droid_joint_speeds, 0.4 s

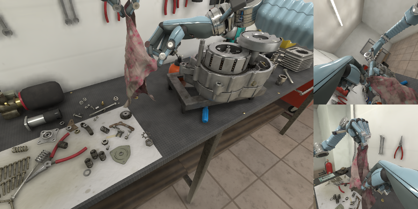R joints 67 85 -50 95 146 -56 -14, 509 -156 1158, -38 49 -78, 72 69 8, 0, tips 17 80 126, 19 92 128, 6 70 81, -10 64 58, -22 63 51. L joints 89 37 -31 73 114 -73 -48, 536 -95 1280, 21 -33 -92, 18 94 -30, 0, tips 15 -78 126, 19 -89 127, 7 -72 68, -10 -65 58, -22 -63 51. Torso joints 391. Head -19 41. Camera 126 -27 1356, 71 -24 -66, -32 -95 0

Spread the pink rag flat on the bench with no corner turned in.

[-0.09, 0.31, 0.11, 0.21, 0.00, 0.25, -0.01, 1.00, 0.000, 0.000, 0.000, 0.000, 0.000, 0.000, 0.000, 0.000, 0.000, 0.000, 0.000, 0.000, 0.000, 0.000, 0.000, -0.08, 0.27, -0.19, 0.49, -0.20, 0.45, 0.93, 1.00, 0.000, 0.000, 0.000, 0.000, 0.000, 0.000, 0.000, 0.000, 0.000, 0.000, 0.000, 0.000, 0.000, 0.000, 0.000, -0.002, 0.00, 0.00]
